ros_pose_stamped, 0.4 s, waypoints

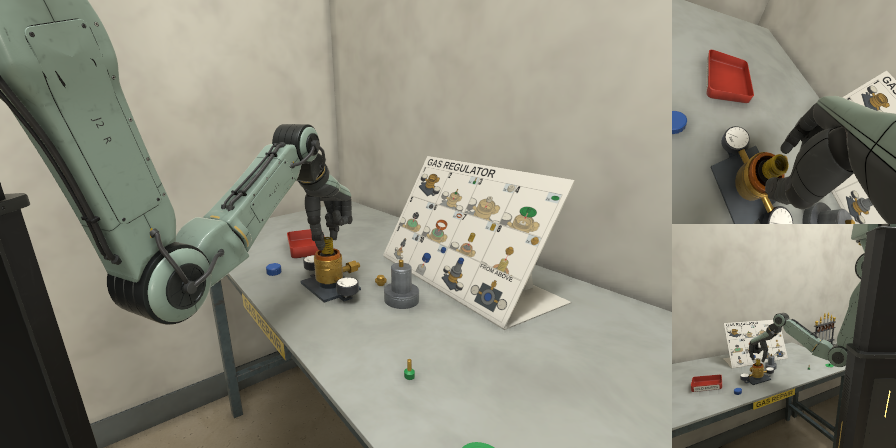R 320 462 927, 0 0 -100, 45 89 0, 24, tips 19 26 149, 20 87 150, 8 52 89, -13 48 80. Base. Camera 365 -385 1235, -3 95 -31, 100 1 -6
pose: {position: {x: 0.3196, y: 0.4620, z: 0.9270}, orientation: {x: 0.233, y: 0.972, z: 0.000, w: 0.001}}
gripper: {position: 0.0244}
thumb: {thumb_x: 0.0194, thumb_y: 0.0258, thumb_z: 0.1486}
index: {index_x: 0.0197, index_y: 0.0867, index_z: 0.1502}
middle: {middle_x: 0.0082, middle_y: 0.0519, middle_z: 0.0891}
ring: {ring_x: -0.0134, ring_y: 0.0480, ring_z: 0.0795}
base: {forward: 0.0000, left: 0.0000, turn_left: 0.000}

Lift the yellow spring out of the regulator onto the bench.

pose: {position: {x: 0.3195, y: 0.4622, z: 0.9230}, orientation: {x: 0.233, y: 0.972, z: 0.001, w: 0.001}}
gripper: {position: 0.0233}
thumb: {thumb_x: 0.0194, thumb_y: 0.0273, thumb_z: 0.1486}
index: {index_x: 0.0195, index_y: 0.0854, index_z: 0.1501}
middle: {middle_x: 0.0081, middle_y: 0.0524, middle_z: 0.0889}
ring: {ring_x: -0.0135, ring_y: 0.0480, ring_z: 0.0796}
base: {forward: 0.0001, left: 0.0000, turn_left: 0.000}
